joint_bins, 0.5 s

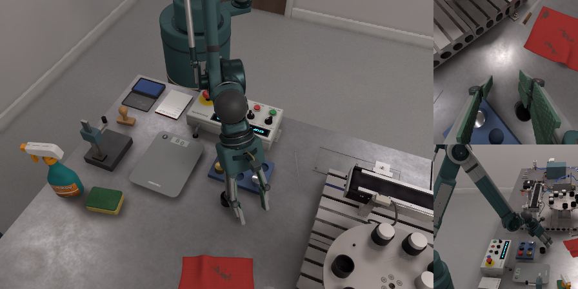R joints 12 34 155 8 62 164, 822 -136 39, 49 2 -87, 3 -100 0, 70. Torso joints 138. Camera 1235 -405 936, -58 23 -78, 38 93 0

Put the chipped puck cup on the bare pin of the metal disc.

130 110 117 126 127 132 109 128
